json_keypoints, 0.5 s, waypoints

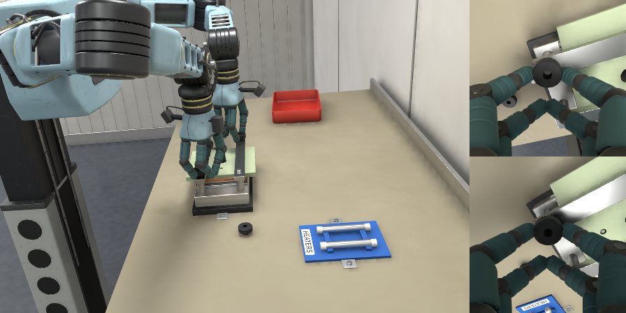R 327 -138 98, 0 0 -100, 46 89 0, 22, tips 19 -19 131, 19 20 131, -19 5 127, -19 -7 127. L 374 53 98, -1 1 -100, -31 -95 -1, 22, tips 18 19 131, 19 -20 131, -19 -6 127, -19 5 127. Base. Camera 459 -1001 530, -7 90 -42, 99 4 -9
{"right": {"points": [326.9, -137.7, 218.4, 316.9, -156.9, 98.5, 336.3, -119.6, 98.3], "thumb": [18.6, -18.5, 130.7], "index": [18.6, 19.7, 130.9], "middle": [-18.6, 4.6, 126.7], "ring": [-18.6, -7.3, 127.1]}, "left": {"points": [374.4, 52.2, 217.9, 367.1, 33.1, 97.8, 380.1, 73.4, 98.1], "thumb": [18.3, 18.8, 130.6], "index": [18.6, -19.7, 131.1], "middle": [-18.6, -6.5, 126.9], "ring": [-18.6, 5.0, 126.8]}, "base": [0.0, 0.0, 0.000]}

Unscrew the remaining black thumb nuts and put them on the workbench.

{"right": {"points": [322.2, -115.1, 219.1, 332.6, -123.6, 99.1, 311.7, -107.0, 99.1], "thumb": [18.6, -6.6, 126.9], "index": [18.6, 2.7, 125.2], "middle": [-18.6, 1.9, 125.8], "ring": [-18.6, -4.5, 126.3]}, "left": {"points": [385.2, 30.7, 218.6, 395.6, 24.1, 98.4, 371.9, 37.4, 98.7], "thumb": [19.0, 6.5, 126.6], "index": [18.6, 1.0, 123.3], "middle": [-18.6, -1.5, 123.9], "ring": [-18.6, -1.0, 123.9]}, "base": [0.0, -0.2, 0.000]}
